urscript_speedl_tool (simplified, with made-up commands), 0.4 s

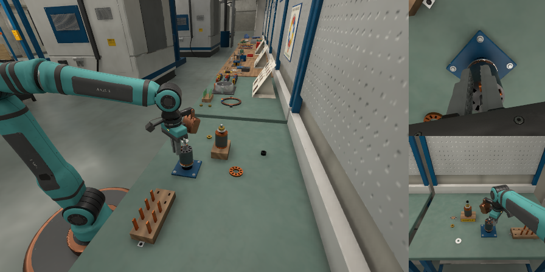R -124 433 600, 0 100 1, -66 0 75, 12. Camera 555, -2 52 85, 100 3 0

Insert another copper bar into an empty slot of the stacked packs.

speedl(in_tool([0.203, -0.087, 0.005, 0.01, 0.00, -0.64]), a=5)
rq_move(228)
